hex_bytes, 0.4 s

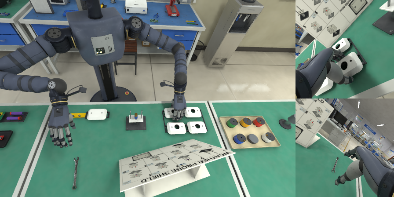R -295 622 238, 13 92 -38, 21 -40 -89, 90, tips 15 -7 125, 20 96 127, 4 100 125, -13 101 121, -28 100 105. L 220 744 451, 0 100 0, -7 0 100, 71, tips 16 -5 125, 21 -91 126, 4 -91 125, -13 -91 121, -28 -87 109. Camera 763, 6 80 59, 100 -8 0

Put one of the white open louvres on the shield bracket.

8008008008008008000FF8008008008008008008008008008008008008008008008107FD6C28008008006B780080080080080F7FD800810800800800800800800800
